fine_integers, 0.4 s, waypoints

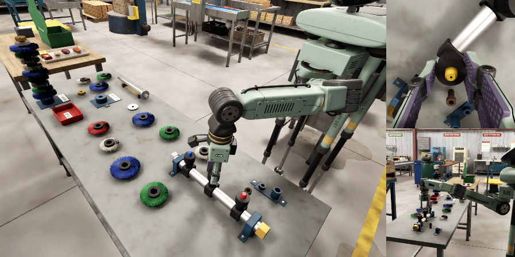R 830 127 117, 0 0 -100, -58 -82 0, 37. Base. Camera 1126 441 617, -44 -66 -61, -85 52 5
82960,12658,11691,29916,-9507,-29,3653,0,0,0

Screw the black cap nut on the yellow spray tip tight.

82852,12651,11691,29920,-9491,-29,2794,-2,0,0
